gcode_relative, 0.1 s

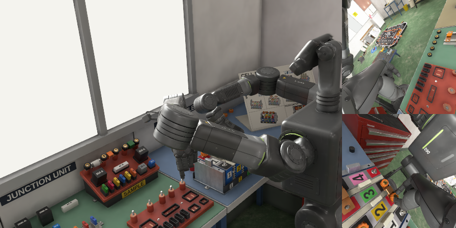R 339 31 991, 0 0 -100, -91 -40 0, 1, tips 15 35 124, 16 58 126, 6 44 74, -10 40 66, -21 39 59. L 328 331 1055, 0 0 -100, 83 -56 0, 20, tips 15 -22 124, 15 -71 126, 7 -43 74, -10 -40 66, -22 -39 59. Base. Camera -412 1020 1724, 68 -61 -41, -69 -72 -8

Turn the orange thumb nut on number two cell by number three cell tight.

T1 G91 G1 X-0.4 Y-0.5 Z-1.0 A0.0 B-0.1 C-8.0 S1.0
T2 G91 G1 X-0.4 Y0.3 Z0.0 A0.0 B0.0 C0.0 S20.2
